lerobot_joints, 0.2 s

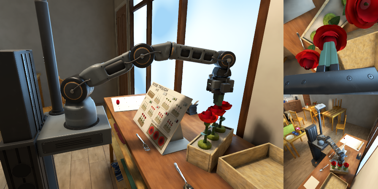R joints 20 57 42 0 81 80, 642 -213 257, 1 0 -100, 98 -17 1, 0. Torso joints 577. Base. Camera 86 -757 500, 32 90 -28, 94 -34 0
{"j1.pos": 20.2, "j2.pos": 57.2, "j3.pos": 41.7, "j4.pos": 0.2, "j5.pos": 80.9, "j6.pos": 79.8, "grip.pos": 0, "t1.pos": 577.1, "forward.pos": 0.0, "left.pos": 0.0, "turn_left.pos": 0.0}

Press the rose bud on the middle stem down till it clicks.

{"j1.pos": 20.2, "j2.pos": 57.8, "j3.pos": 41.0, "j4.pos": 0.2, "j5.pos": 81.5, "j6.pos": 79.8, "grip.pos": 0, "t1.pos": 576.5, "forward.pos": 0.2, "left.pos": 0.0, "turn_left.pos": 0.0}
